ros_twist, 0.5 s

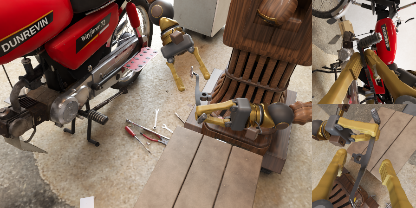R 462 -159 598, 38 67 -63, 44 -73 -51, 62. L 535 -106 559, 43 -90 1, -1 1 100, 4. Camera 991 -16 1064, -62 -30 -72, -45 89 1

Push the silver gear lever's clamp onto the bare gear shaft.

right_twist: {linear: {x: -0.010, y: -0.003, z: 0.018}, angular: {x: 0.19, y: 0.34, z: 0.03}}
right_gripper: {position: 0.050}
left_twist: {linear: {x: -0.017, y: -0.010, z: 0.040}, angular: {x: -0.63, y: -0.26, z: -0.06}}
left_gripper: {position: 0.000}
